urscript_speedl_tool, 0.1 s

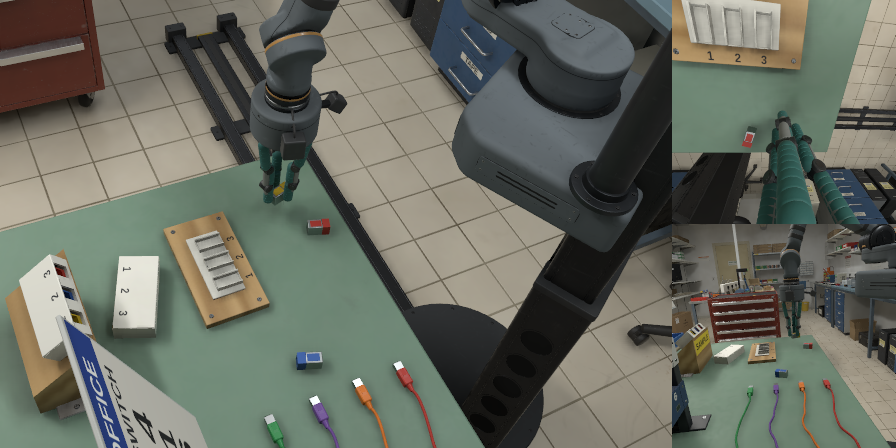R 20 930 799, -1 100 -1, -96 0 28, 21. Base. Camera 1842, 10 78 62, 99 -12 0

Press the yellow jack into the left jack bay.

speedl(in_tool([0.253, 0.026, -0.025, -0.02, -0.06, 0.44]), a=5)
rq_move(236)
set_base([0.000, 0.000, 0.00])
